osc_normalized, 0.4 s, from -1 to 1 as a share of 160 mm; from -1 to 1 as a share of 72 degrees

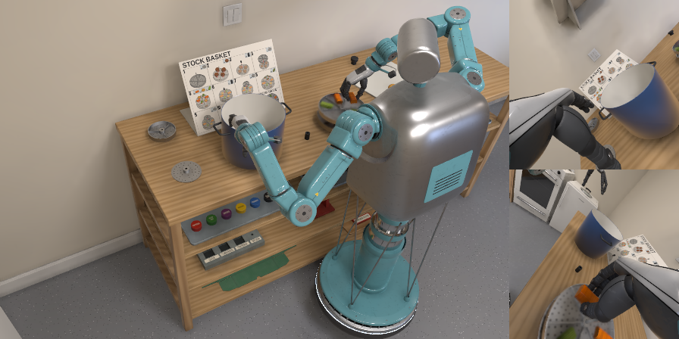R 385 -37 1013, 0 -1 -100, 37 93 0, 21, tips 16 27 124, 21 63 125, 4 64 126. L 292 520 1092, 34 -6 -94, -93 16 -34, 96, tips 15 12 123, 21 -106 124, 4 -106 125. Base. Camera -748 1096 2128, 61 -37 -70, -50 -87 3

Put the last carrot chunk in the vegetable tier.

[-0.011, 0.021, -0.376, 0.002, 0.001, 0.023, 0.86, 0.000, 0.000, 0.000, 0.000, 0.000, 0.000, 0.000, 0.000, 0.000, 0.000, 0.000, 0.000, 0.000, 0.000, 0.000, -1.00, 0.000, 0.000, 0.000, 0.000, 0.000, 0.000, 0.000, 0.000, 0.000, 0.000, 0.000, 0.000]
